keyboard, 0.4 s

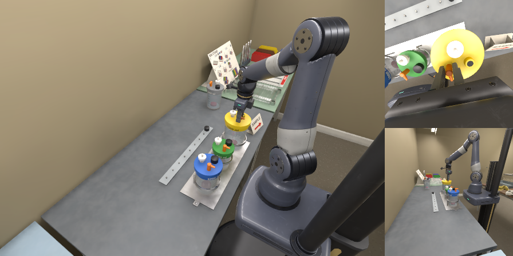R 234 572 783, -1 100 1, 50 -1 86, 20. Base. Camera 1636, 1 63 78, 100 -2 0

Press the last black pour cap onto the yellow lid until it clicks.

> r9 s1 z10
